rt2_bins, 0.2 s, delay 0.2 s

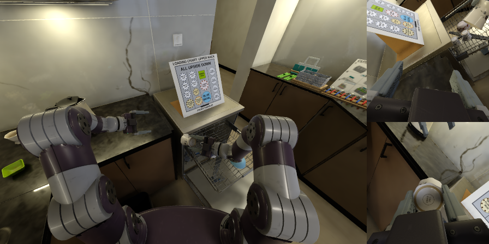R 439 -46 926, 47 85 -23, 66 -17 73, 53. L 514 200 1005, 56 -69 -45, -72 -14 -69, 94. Base. Head 0 43. Camera 25 0 1464, 73 0 -68, 0 -100 0

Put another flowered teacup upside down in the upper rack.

0 135 117 109 115 149 122 138 135 173 123 116 137 168 1 128 128 128 128 128
